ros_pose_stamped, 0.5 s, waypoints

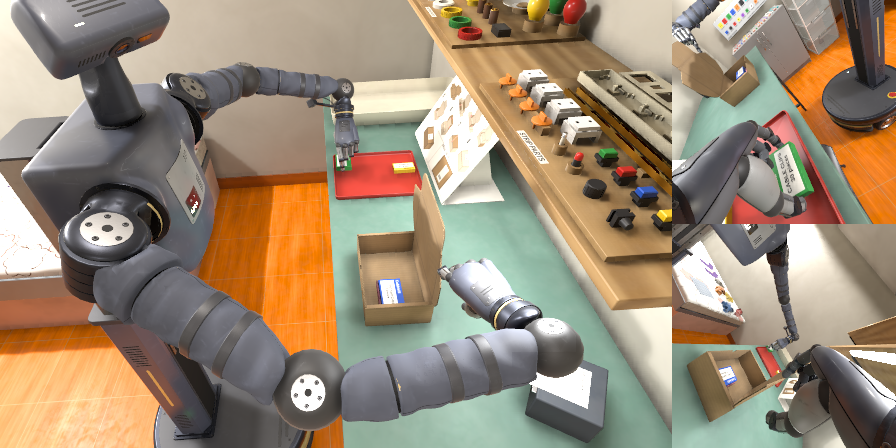R 595 -183 1069, 5 58 -81, -49 72 49, 32, tips 15 14 125, 15 80 126, 6 44 74, -10 40 66, -22 39 59. L 435 507 900, 1 0 -100, 2 100 0, 48, tips 15 -2 125, 15 -87 125, 6 -44 69, -10 -40 61, -21 -40 55. Base. Camera 379 -629 1664, 2 74 -68, 100 -6 -4
right_pose: {position: {x: 0.5951, y: -0.1827, z: 1.0694}, orientation: {x: -0.232, y: 0.923, z: 0.290, w: 0.098}}
right_gripper: {position: 0.0325}
right_thumb: {thumb_x: 0.0147, thumb_y: 0.0141, thumb_z: 0.1247}
right_index: {index_x: 0.0151, index_y: 0.0796, index_z: 0.1255}
right_middle: {middle_x: 0.0062, middle_y: 0.0435, middle_z: 0.0740}
right_ring: {ring_x: -0.0103, ring_y: 0.0403, ring_z: 0.0659}
right_little: {little_x: -0.0215, little_y: 0.0391, little_z: 0.0592}
left_pose: {position: {x: 0.4347, y: 0.5067, z: 0.9005}, orientation: {x: 0.008, y: 1.000, z: 0.002, w: 0.004}}
left_gripper: {position: 0.0481}
left_thumb: {thumb_x: 0.0150, thumb_y: -0.0023, thumb_z: 0.1245}
left_index: {index_x: 0.0153, index_y: -0.0869, index_z: 0.1255}
left_middle: {middle_x: 0.0063, middle_y: -0.0438, middle_z: 0.0687}
left_ring: {ring_x: -0.0100, ring_y: -0.0400, ring_z: 0.0608}
left_little: {little_x: -0.0210, little_y: -0.0404, little_z: 0.0547}
base: {forward: 0.0000, left: 0.0000, turn_left: 0.000}

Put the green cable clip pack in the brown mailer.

right_pose: {position: {x: 0.5947, y: -0.1831, z: 1.0696}, orientation: {x: -0.233, y: 0.923, z: 0.290, w: 0.099}}
right_gripper: {position: 0.0323}
right_thumb: {thumb_x: 0.0147, thumb_y: 0.0149, thumb_z: 0.1247}
right_index: {index_x: 0.0151, index_y: 0.0798, index_z: 0.1255}
right_middle: {middle_x: 0.0062, middle_y: 0.0440, middle_z: 0.0732}
right_ring: {ring_x: -0.0104, ring_y: 0.0405, ring_z: 0.0659}
right_little: {little_x: -0.0209, little_y: 0.0389, little_z: 0.0584}
left_pose: {position: {x: 0.4394, y: 0.4349, z: 0.9662}, orientation: {x: -0.127, y: 0.992, z: 0.002, w: 0.004}}
left_gripper: {position: 0.0331}
left_thumb: {thumb_x: 0.0153, thumb_y: -0.0137, thumb_z: 0.1247}
left_index: {index_x: 0.0159, index_y: -0.0762, index_z: 0.1252}
left_middle: {middle_x: 0.0063, middle_y: -0.0439, middle_z: 0.0636}
left_ring: {ring_x: -0.0099, ring_y: -0.0411, ring_z: 0.0575}
left_little: {little_x: -0.0214, little_y: -0.0413, little_z: 0.0513}
base: {forward: -0.0002, left: 0.0000, turn_left: 0.000}
